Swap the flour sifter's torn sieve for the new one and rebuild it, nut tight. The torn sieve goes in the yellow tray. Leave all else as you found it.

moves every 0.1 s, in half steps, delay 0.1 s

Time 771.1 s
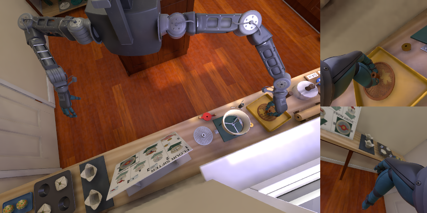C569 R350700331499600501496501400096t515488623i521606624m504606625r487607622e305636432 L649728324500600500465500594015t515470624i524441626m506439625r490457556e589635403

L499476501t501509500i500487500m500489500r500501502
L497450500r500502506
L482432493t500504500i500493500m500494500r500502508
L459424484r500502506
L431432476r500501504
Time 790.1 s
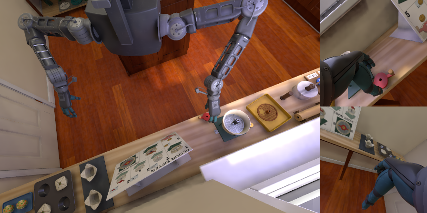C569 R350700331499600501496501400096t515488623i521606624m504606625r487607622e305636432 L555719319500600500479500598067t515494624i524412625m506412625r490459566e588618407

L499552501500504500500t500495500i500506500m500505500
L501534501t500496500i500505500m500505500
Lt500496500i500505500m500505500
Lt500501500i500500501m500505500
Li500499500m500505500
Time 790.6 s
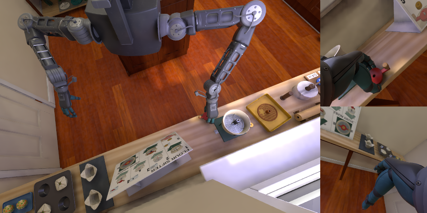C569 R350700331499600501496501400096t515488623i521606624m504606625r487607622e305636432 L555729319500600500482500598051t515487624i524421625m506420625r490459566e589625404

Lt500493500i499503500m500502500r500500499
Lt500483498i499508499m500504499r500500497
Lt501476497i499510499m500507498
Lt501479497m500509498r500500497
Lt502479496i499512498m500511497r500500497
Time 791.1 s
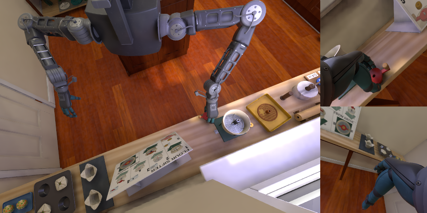C569 R350700331499600501496501400096t515488623i521606624m504606625r487607622e305636432 L555729319500600500482500598049t515485624i524422625m506421625r490459564e589625404

Lm500512497
Lr500500497
hold
Lr500499497
L499496499
L499478499
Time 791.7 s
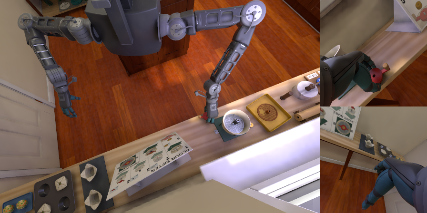C569 R350700331499600501496501400096t515488623i521606624m504606625r487607622e305636432 L555729319500600500482500598048t515485624i524423625m506422625r490459559e589625404

L500452500m500511497r500499498
L503422500
L503402500
L507394496500498500500
L516396490500496500500
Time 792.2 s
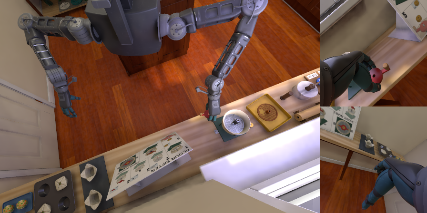C569 R350700331499600501496501400096t515488623i521606624m504606625r487607622e305636432 L555715319500600500482500598048t515485624i524423625m507422625r490458556e587614409

L541410479500492500500
L565428466501488501500
L582438458501486501500
L586442456500486500500e484468490
L589452456499486499500
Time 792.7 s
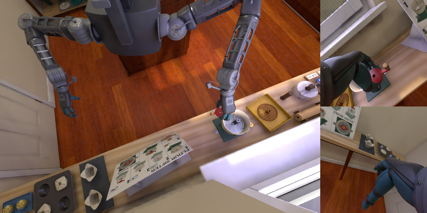C569 R350700331499600501496501400096t515488623i521606624m504606625r487607622e305636432 L570691312500600501473499596048t515485624i524423625m507422625r490458556e580597412

L585464458499486499500
L569480465500490500500
L549494476500494500500
L525500489
L510500496
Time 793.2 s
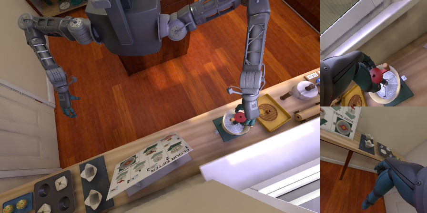C569 R350700331499600501496501400096t515488623i521606624m504606625r487607622e305636432 L587685303500600500465500594048t515485624i524423625m507422625r490458556e581599409

hold
hold
hold
hold
hold
L500512500500494500500
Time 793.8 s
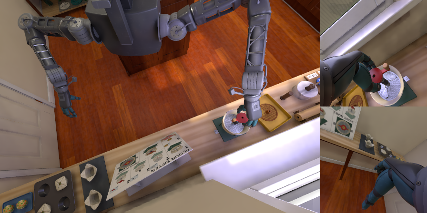C569 R350700331499600501496501400096t515488623i521606624m504606625r487607622e305636432 L588685303500600500465500594048t515485624i524423625m507422625r490458556e582600409

L499524499500490500500
L497532497500488500500
L497532494500486500500
L499528496
L499520499
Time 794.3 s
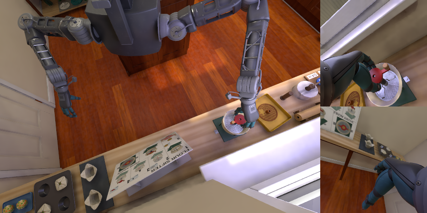C569 R350700331499600501496501400096t515488623i521606624m504606625r487607622e305636432 L587691302500600500456500590048t515485624i524423625m507422625r490458556e583603406

L501512501
L500508503t503478497i499510499m499510498r500499500
hold
hold
L504508504
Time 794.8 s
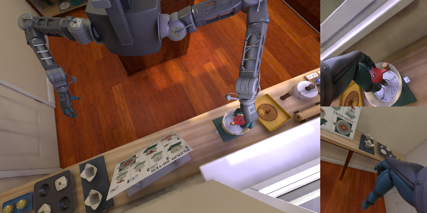C569 R350700331499600501496501400096t515488623i521606624m504606625r487607622e305636432 L588692302500600500456500590048t516485624i524423625m506422625r490457556e584604406

L506508506
L497508503
L492508497
L496508496t500478496
L503508497
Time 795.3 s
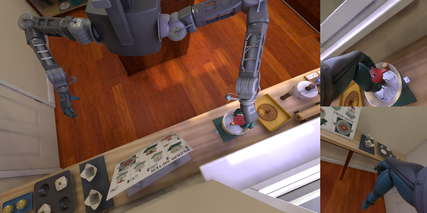C569 R350700331500600501496501400096t515488623i521606624m504606625r487607622e305636432 L587692302500600500456500590048t516486625i524424625m506423625r490457556e584605406

L500506506
L496506513
L497508508
L501508501
hold
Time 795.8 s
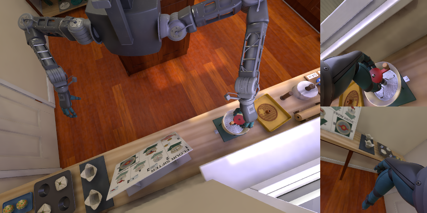C569 R350700331499600501496501400096t515488623i521606624m504606625r487607622e305636432 L587693302500600500456500590048t516485624i524423626m506422625r490457556e583604406

L501500499
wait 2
L500506500
L500512500
L500510500
hold
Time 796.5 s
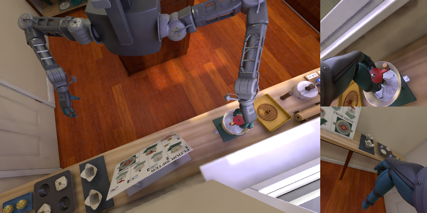C569 R350700331499600501496501400096t515488623i521606624m504606625r487607622e305636432 L587695302500600500456500590048t516486624i524423626m506422625r490457556e584606405

Lt500478496m501510498
hold
Lt500484498i499508499m500507499
L500504500t500494500i500503500m499503500
Lt500501500i500499500m499499500
Lt500503500i500497500m500497500
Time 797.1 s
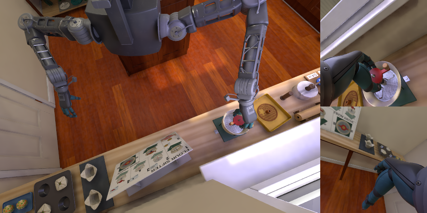C569 R350700331499600501496501400096t515488623i521606624m504606625r487607622e305636432 L587695302500600500456500590049t516487625i524423626m506422626r490457556e584606405

L499500501t500504500i500494500m500495500
L500480500t500506500i500491500m500493500r500502504e493482501
L504456499t500504500i500494500m500495500r500501505
L520436500500504500500t500501500r500501505
L538434501500510500500t499499500r500501505
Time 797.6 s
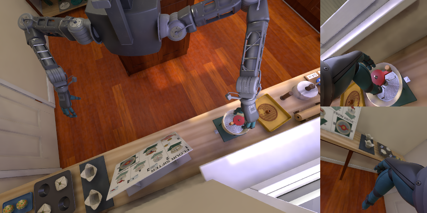C569 R350700331499600501496501400096t515488623i521606624m504606625r487607622e305636432 L588689302500600500456500590063t516493625i524414626m506415626r490458560e583603406

L565458503500514500500r500501504
L583492504500516500500r500501504
L592522504500518500500
L589540504500520500500m501500500
L572564504500520500500
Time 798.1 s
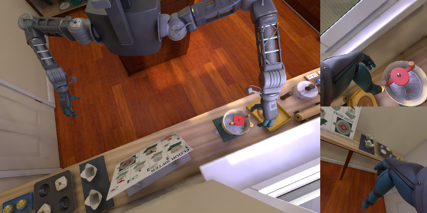C569 R350700331500600501496501400096t515488623i521606624m504606625r487607622e305636432 L609686303499600500470500596062t515492625i524414626m506415626r490459566e585608409

L551584503499520499500
L534596503499520499500
L527600501500520497500
L520598503501518499500
L511594503500516500500
